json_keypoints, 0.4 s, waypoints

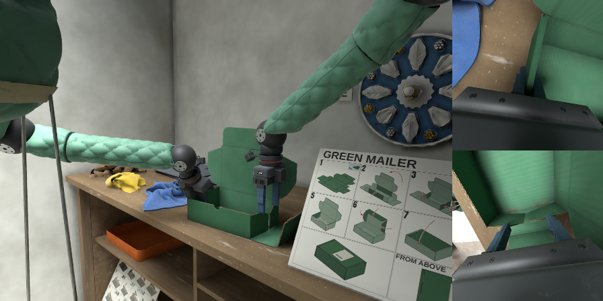R 590 -443 82, 0 1 -100, 92 -40 0, 74. L 690 -216 28, 46 -20 -86, -40 -92 0, 11. Base. Camera -294 -523 379, 96 23 -15, 23 -97 1
{"right": {"points": [590.0, -443.6, 202.4, 547.2, -424.4, 82.5, 633.0, -461.5, 82.3]}, "left": {"points": [634.8, -191.8, 131.9, 683.7, -230.4, 28.2, 696.0, -202.0, 28.1]}, "base": [0.0, 0.0, 0.000]}

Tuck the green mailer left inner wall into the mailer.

{"right": {"points": [587.1, -443.6, 192.8, 542.7, -424.7, 73.3, 628.8, -461.9, 72.2]}, "left": {"points": [635.7, -188.7, 113.0, 685.5, -225.2, 9.2, 696.3, -199.7, 9.2]}, "base": [-0.1, 0.0, -0.001]}
